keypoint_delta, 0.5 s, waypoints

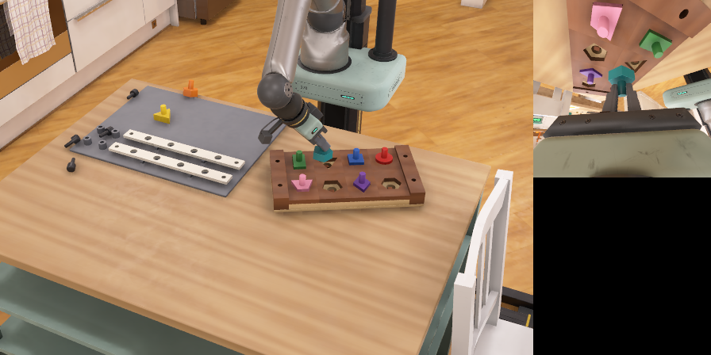R 119 969 1419, 50 82 28, -52 2 86, 14. Camera 1098, -1 60 80, 100 1 0

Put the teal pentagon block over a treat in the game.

R516544452502495508519494486
